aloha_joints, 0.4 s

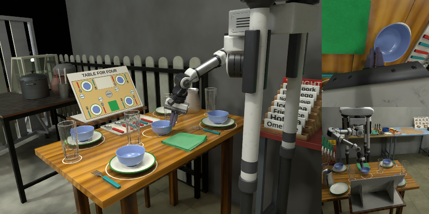R joints 68 101 -114 136 -110 54 -49, 612 0 799, 22 14 -96, 82 50 26, 4. Torso joints 634. Base. Camera -231 838 1216, 71 -65 -27, -68 -73 -5
[1.186, 1.759, -1.982, 2.366, -1.928, 0.942, -0.848, 0.04, 0.634, 0.000, 0.000, 0.000]

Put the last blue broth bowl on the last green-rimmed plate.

[1.191, 1.784, -1.944, 2.373, -1.881, 0.950, -0.856, 0.00, 0.634, 0.000, 0.000, 0.000]
